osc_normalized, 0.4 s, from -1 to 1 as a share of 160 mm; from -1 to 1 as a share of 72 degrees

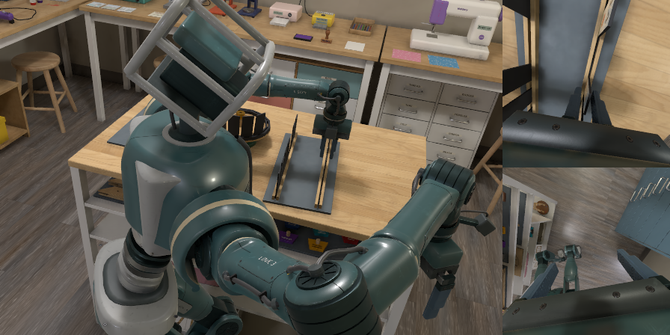R 343 -337 254, 0 0 -100, 0 -100 0, 110. L 529 336 75, 0 1 -100, 87 -50 -1, 19. Base. Camera -115 -772 835, 28 78 -55, 95 -29 7

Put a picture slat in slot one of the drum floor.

[0.000, 0.000, 0.000, 0.000, 0.000, 0.000, -1.00, -0.001, 0.002, -0.009, 0.000, 0.000, 0.000, 1.00, 0.000, 0.000, 0.000]
